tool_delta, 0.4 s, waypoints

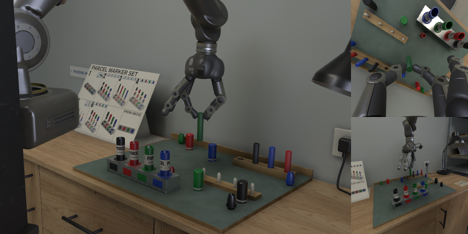R 81 277 1243, -5 100 2, -97 -5 22, 12, tips 0 -19 175, 30 102 173, 0 16 177, -30 100 174. Base. Camera 480, 0 23 97, 100 -2 0

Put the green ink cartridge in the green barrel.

R568576490499502500489t500517493i500495502m500475489r500494502 B500500500
